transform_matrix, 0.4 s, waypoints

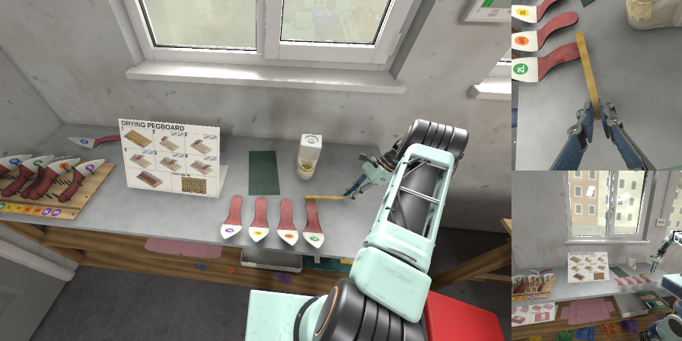R 524 -187 39, -21 48 -85, 97 4 -22, 13. Base. Head 6 49. Camera -2 143 762, 66 7 -75, 10 -99 0
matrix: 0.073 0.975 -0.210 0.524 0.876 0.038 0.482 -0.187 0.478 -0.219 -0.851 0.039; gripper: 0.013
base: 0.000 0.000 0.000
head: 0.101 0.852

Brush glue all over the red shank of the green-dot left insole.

matrix: 0.063 0.982 -0.178 0.474 0.875 0.032 0.484 -0.185 0.481 -0.186 -0.857 0.053; gripper: 0.009
head: 0.098 0.850
